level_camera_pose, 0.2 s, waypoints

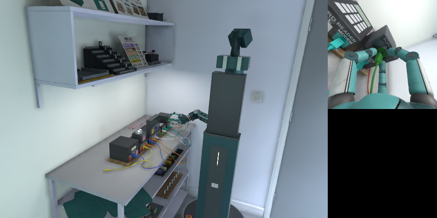R 88 714 2009, -90 13 43, 31 -50 81, 32, tips 0 -24 153, 20 12 152, -21 12 153. Base. Camera 1671, 1 30 95, 100 -4 0
R522678752410513543531450581032t500500500i500500500m500500500 B500500500

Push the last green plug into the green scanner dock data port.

R523679752410513543531450581032i501500500m499500500 B500500501
